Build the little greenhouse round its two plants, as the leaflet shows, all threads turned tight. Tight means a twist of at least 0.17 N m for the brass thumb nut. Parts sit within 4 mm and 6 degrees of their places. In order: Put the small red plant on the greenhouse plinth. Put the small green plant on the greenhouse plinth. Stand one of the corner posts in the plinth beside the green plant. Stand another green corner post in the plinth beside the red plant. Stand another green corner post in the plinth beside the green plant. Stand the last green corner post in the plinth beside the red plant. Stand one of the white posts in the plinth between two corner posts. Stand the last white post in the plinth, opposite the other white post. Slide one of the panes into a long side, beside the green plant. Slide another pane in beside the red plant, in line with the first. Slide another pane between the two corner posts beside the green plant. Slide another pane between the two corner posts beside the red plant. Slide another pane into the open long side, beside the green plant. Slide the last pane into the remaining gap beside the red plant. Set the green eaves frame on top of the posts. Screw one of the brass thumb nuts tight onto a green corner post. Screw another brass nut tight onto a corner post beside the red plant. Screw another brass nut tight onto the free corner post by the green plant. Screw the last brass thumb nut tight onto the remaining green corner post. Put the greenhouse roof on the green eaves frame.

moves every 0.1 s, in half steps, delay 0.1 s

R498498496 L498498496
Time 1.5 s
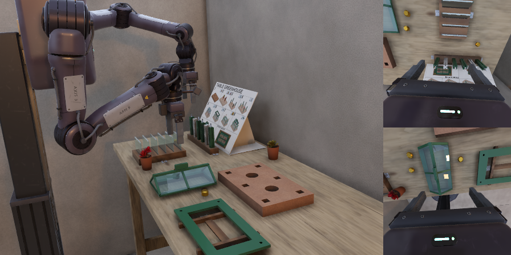C516 R484588540500600500534500406110e419564485 L495576643500600500467500594110e426480653

R499498498
R504496505503500496500
R512490512504498489500
R521480521504496485500
R527472534506496480500
R533466542510494473500
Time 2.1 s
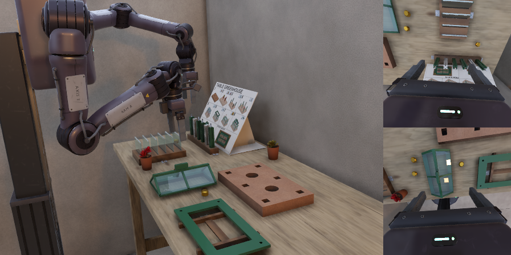C516 R487584544509600502535499406110e425564484 L495576643500600500467500594110e426480653

R535458552512492470500
R533450560516490468500
R530444568519488465500
R523440573521486464500e566490491
R512438576523482465500e571484491
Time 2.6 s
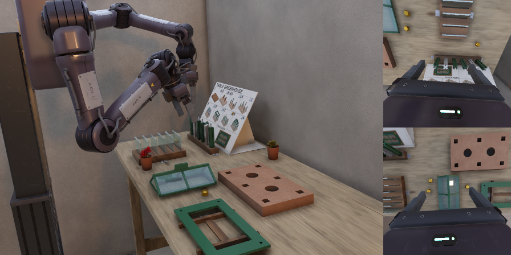C516 R497572561538591518543499410110e441563480 L495576643500600500467500594110e426480653

R499442578524478467500e576478484
R488448574525474468500e582470481
R477460568522472472500e583462479
R465476556519470480500e583456474
R456494543517468485500e579448471
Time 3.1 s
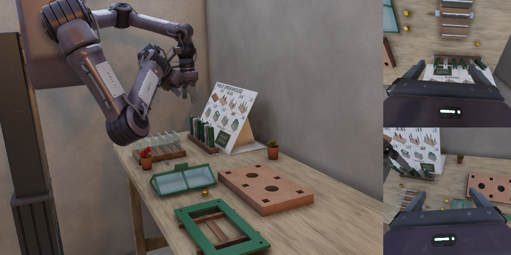C516 R494559582555570546563501422110e465553474 L495576643500600500467500594110e426480653

R455512526512466492500e576440469
R460532504504468498500e569434468
R472548482495470503500e563426466
R491560462487476506500e556422465
R511564444481482507500e550418465
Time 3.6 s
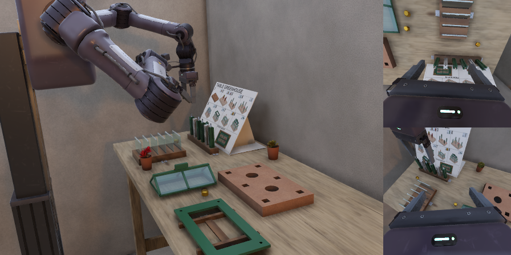C516 R485565586543566562581501442110e481538466 L495576643500600500467500594110e426480653

R529562426476486509500e543416464
R544558411473492513500e534416464
R551550397471502514500e526418466
R555540386472508515500e516418464
R555530377473514517500e507420463
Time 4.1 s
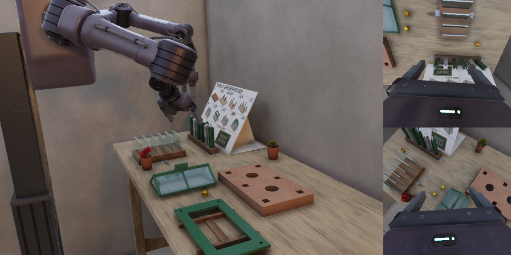C516 R496582561529584546586498449110e492510453 L495576643500600500467500594110e426480653

R553520373473520517500e502426466
R547510374474524519500e496436469
R540502377476528520500e492442468
R531494384480530518500e486450471
R522488392482530517500e487456473
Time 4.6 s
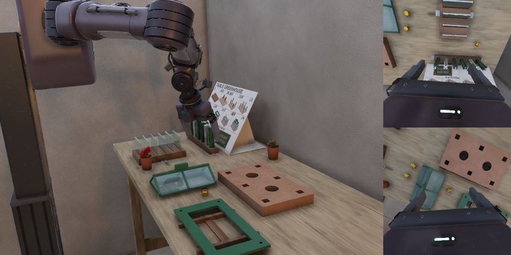C516 R509586527520596519573499431110e490492442 L495576643500600500467500594110e426480653

R513486401486530518500e484460475
R507484412488530517500e483464477
R503484426489528514500e487474482
R497484437491526513500e487480486
R495486447494522511500e488480488
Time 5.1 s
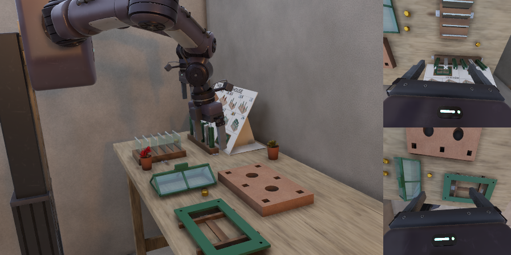C516 R512582502507600504551500414110e484483435 L495575643500600500467500594110e426480653

R494488459495518509500e490492489
R494488469497514508500e496490495
R494494478498510505500e497492499
R497494488499506503500
R496496495498502501500
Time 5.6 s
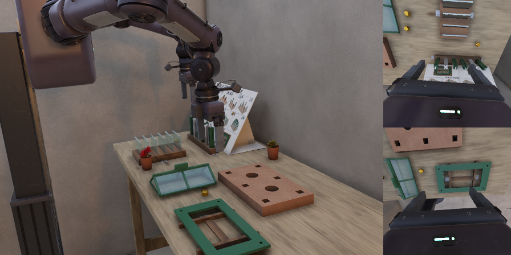C516 R511580493501600501538500407110e481481431 L495576643500600500467500594110e426480653

hold
hold
hold
hold
R496498500
hold
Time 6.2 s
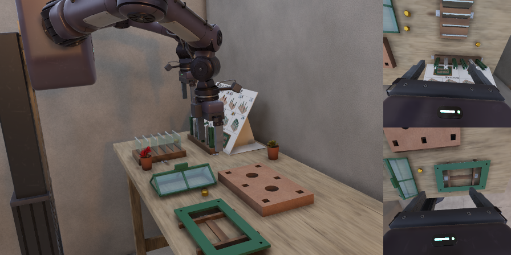C516 R511580492500600500537500407110e481481431 L495576643500600500467500594110e426480653

hold
hold
L484506490500504500500
L467516478500508500468
L445528459500518500500
L428536446500530500500
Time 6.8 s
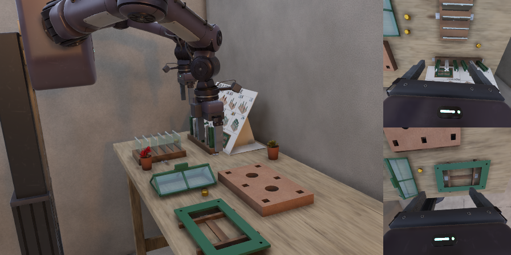C516 R511580492500600500537500407110e481481431 L491579639500600500472500596110e422482655

L419538436499544498500e473508513
L416538429499554498500
L417540426500560500500
L421542427501560502500
L427546426500554500500
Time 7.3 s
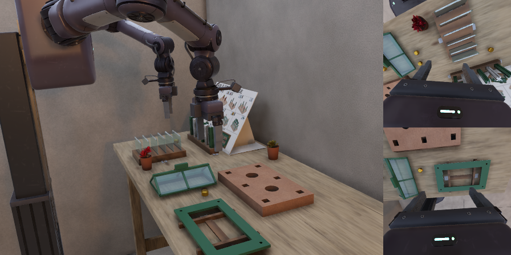C516 R511579492500600500537500407110e481481432 L468590621500600500519500598078e416485658

L427552426500548500500e512536497
L431552429500542500500
L438550434498536501500
L452542450498528501500
L469528466500518500500
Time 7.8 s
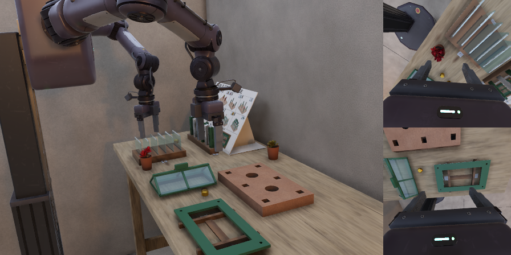C516 R511579492500600500537500407110e481481432 L452603603500600500555500583078e419493656

L483514484
hold
hold
hold
hold
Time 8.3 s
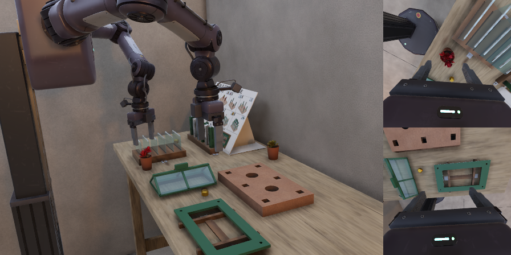C516 R511579492500600500537500407110e481481432 L447607598500600500562500579078e422496655

hold
L496498502
hold
hold
hold
L500516500499502498500e497516499
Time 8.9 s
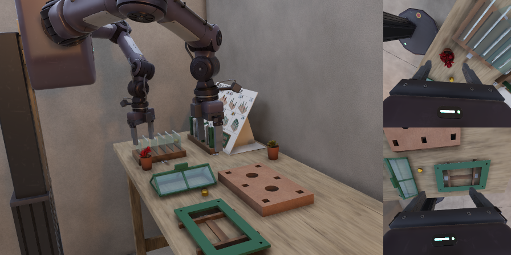C516 R511579492500600500537500407110e481481432 L447607599500600500562500579078e422496655

L500534500e495532498
L498548501e499538494
L498556501e506534490
L497558499e514530487
L497556499
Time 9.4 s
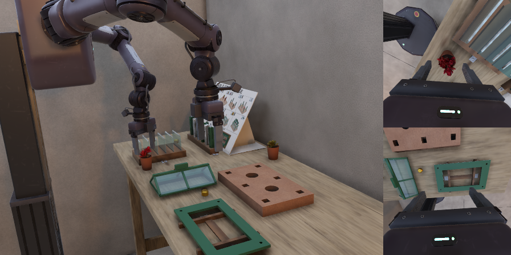C516 R511579492500600500537500407110e481481432 L447620599500600500563500578078e422505653

L498550501
L498540501
L497520499e498516496
Le496508500
hold
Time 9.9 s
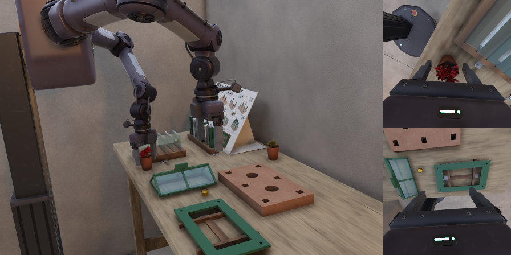C516 R511579492500600500537500407110e481481432 L447629598501600500562500578078e423511651

L498500501500500500497
L498500501500500500497
hold
hold
L497498499500500500497
L497498499500500500497
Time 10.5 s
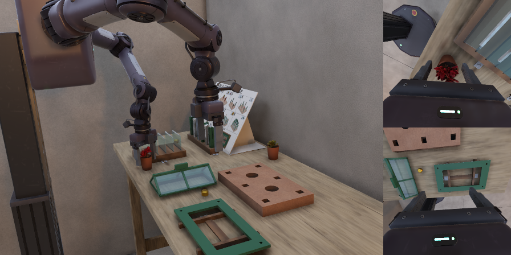C516 R511580492500600500537500407110e481481432 L447629598500600500562500578073e423511651

L498498501500500500497
L498500501500500500497
L498500501500500500497
L497500499500500500497
L498498501500500500497
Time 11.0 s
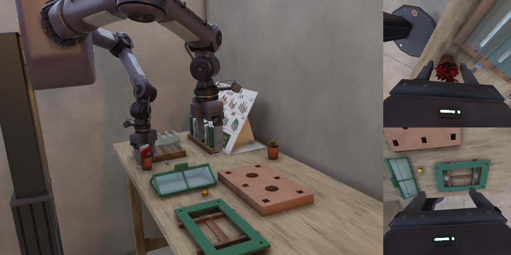C516 R511579492500600500537500407110e481481432 L447629598500600500562500578066e423511651

L498498501500500500497
L498500501499500498497
L497500499499500498497
L496500500500500500497
L498498501500500500497
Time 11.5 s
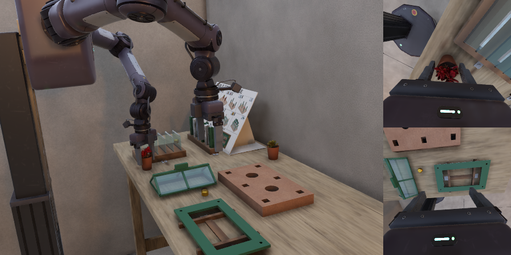C516 R511579492500600500537500407110e481481432 L447629598501600500562500578058e422511651

L498498501500500500497
L498500501500500500497
L497500499500500500497
L497500499500500500497
L498498501500500500497
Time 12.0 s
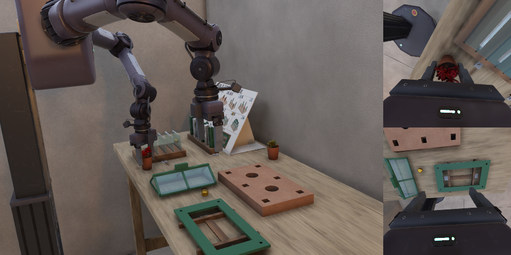C516 R511580492500600500537500407110e481481432 L447629599500600500562500578052e423511651

hold
L497498499500500500497
L497500499500500500497
L497500499500500500497
L498498501500500500497
L498498501500500500497
L500496500500500500497
L504478498500498500497
L514456496499496498497
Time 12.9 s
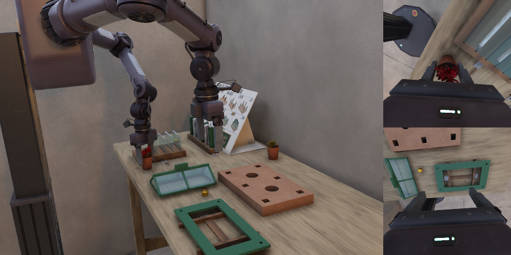C516 R511580492500600500537500407110e481481432 L448627598500600500562500578052e423510652

L543444488500492500497
L574438478500484500497
L597442467500478500497e562482467
L606450461501474502497e573486453
L607452460500476500497e570488447
